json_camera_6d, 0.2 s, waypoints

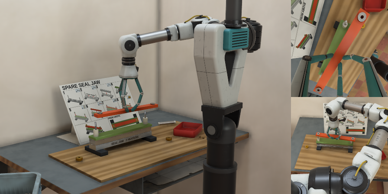R -75 56 1994, 0 98 22, 60 18 -78, 28, tips 0 -30 199, 13 9 197, -12 9 197. Base. Camera 674, 0 -98 -22
{"arm": {"position": [-0.075, 0.056, 1.994], "rotation": [0.797, -0.129, 0.590, 0.604, 0.177, -0.777], "gripper": 0.028, "thumb": [0.000, -0.030, 0.199], "index": [0.013, 0.009, 0.197], "middle": [-0.012, 0.009, 0.197]}, "base": [0.000, 0.000, 0.000]}

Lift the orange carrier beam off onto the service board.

{"arm": {"position": [-0.018, 0.079, 1.981], "rotation": [0.851, -0.118, 0.512, 0.525, 0.182, -0.831], "gripper": 0.013, "thumb": [0.000, -0.005, 0.192], "index": [0.012, -0.007, 0.194], "middle": [-0.011, -0.007, 0.194]}, "base": [0.000, 0.000, 0.000]}
